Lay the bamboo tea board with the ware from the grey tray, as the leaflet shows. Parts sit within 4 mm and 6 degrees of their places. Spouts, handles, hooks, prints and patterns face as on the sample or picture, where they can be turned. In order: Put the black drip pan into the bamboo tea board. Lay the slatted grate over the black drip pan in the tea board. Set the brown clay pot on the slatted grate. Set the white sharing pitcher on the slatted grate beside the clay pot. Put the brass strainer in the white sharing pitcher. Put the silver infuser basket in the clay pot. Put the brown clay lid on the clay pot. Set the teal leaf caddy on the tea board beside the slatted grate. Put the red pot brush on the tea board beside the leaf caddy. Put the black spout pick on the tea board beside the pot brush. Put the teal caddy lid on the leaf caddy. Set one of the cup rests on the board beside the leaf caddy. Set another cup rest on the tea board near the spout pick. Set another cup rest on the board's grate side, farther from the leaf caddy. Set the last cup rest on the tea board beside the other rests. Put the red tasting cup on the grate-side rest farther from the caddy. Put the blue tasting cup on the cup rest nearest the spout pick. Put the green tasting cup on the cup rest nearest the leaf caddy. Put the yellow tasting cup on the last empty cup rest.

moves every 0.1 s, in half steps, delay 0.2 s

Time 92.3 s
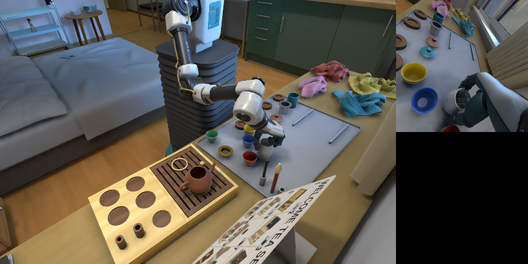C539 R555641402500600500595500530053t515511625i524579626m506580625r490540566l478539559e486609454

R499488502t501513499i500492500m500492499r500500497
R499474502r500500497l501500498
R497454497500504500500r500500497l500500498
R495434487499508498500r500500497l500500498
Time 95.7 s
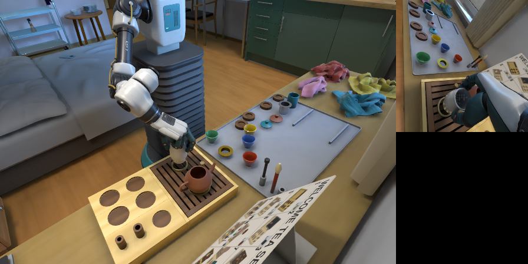C539 R476624384500600500600500492050t515513624i524579626m507578625r490542556l478542551e419603450

hold
hold
R501506504
R501518502
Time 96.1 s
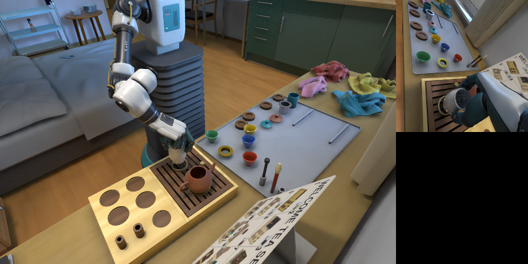C539 R475624383500600500600500492050t515513624i524579626m507578625r490542556l478542551e418603450

R501526504
R501526504
R501520504
R501516502
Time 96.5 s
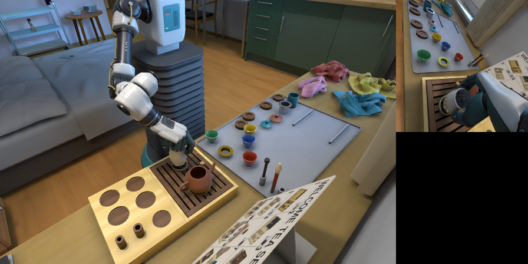C539 R476628383500600500600500492050t515513624i524579626m507578625r490542556l478542551e418604451

R502510501
R501506504
R501500504
hold
